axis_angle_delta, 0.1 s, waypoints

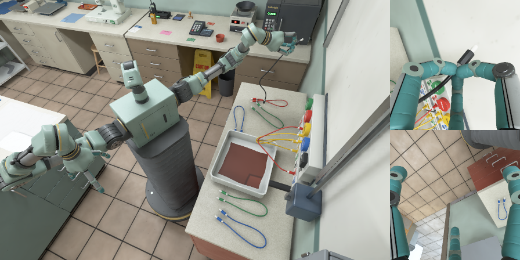R 218 -344 441, 0 0 -100, 57 82 0, 142, tips 0 -82 147, 71 41 147, -71 41 147. L 341 704 543, 50 77 -40, 23 32 92, 2, tips 0 10 131, 8 0 135, -8 0 135. Base. Camera 768 -232 1132, -50 35 -79, 65 76 -8

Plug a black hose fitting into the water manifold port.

right position: 0.0 0.1 0.0; rotation: 0.90 0.44 0.02 0.3
left position: 0.0 0.0 0.0; rotation: 0.90 -0.15 -0.41 0.1; gripper: 0.0; thumb: 0.0 -0.4 -0.3; index: -1.6 0.5 -1.2; middle: 1.6 0.5 -1.2
base: 0.0 0.0 0.0
